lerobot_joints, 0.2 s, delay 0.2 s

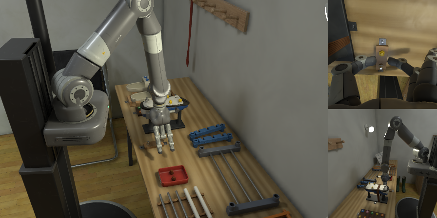R joints -34 41 -2 130 7 10 98, 388 202 56, 0 0 -100, 22 -98 0, 27, tips 0 -27 158, 30 122 160, 0 23 160, -30 123 158. Torso joints 825. Base. Camera 305 -910 937, 8 84 -54, 100 -8 2
{"j1.pos": -33.6, "j2.pos": 41.4, "j3.pos": -2.1, "j4.pos": 129.8, "j5.pos": 6.5, "j6.pos": 10.2, "j7.pos": 98.0, "grip.pos": 18, "thumb_x.pos": 0.0, "thumb_y.pos": -27.0, "thumb_z.pos": 158.0, "index_x.pos": 30.3, "index_y.pos": 121.5, "index_z.pos": 159.9, "middle_x.pos": 0.0, "middle_y.pos": 23.2, "middle_z.pos": 160.0, "ring_x.pos": -30.3, "ring_y.pos": 123.3, "ring_z.pos": 158.2, "t1.pos": 825.2, "forward.pos": 0.0, "left.pos": 0.0, "turn_left.pos": 0.0}

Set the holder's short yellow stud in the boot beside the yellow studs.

{"j1.pos": -33.5, "j2.pos": 41.6, "j3.pos": -2.1, "j4.pos": 129.9, "j5.pos": 6.6, "j6.pos": 9.9, "j7.pos": 98.1, "grip.pos": 18, "thumb_x.pos": 0.0, "thumb_y.pos": -26.5, "thumb_z.pos": 158.4, "index_x.pos": 30.3, "index_y.pos": 124.7, "index_z.pos": 156.9, "middle_x.pos": 0.0, "middle_y.pos": 24.4, "middle_z.pos": 160.5, "ring_x.pos": -30.3, "ring_y.pos": 125.3, "ring_z.pos": 156.1, "t1.pos": 825.2, "forward.pos": -0.1, "left.pos": 0.0, "turn_left.pos": 0.0}
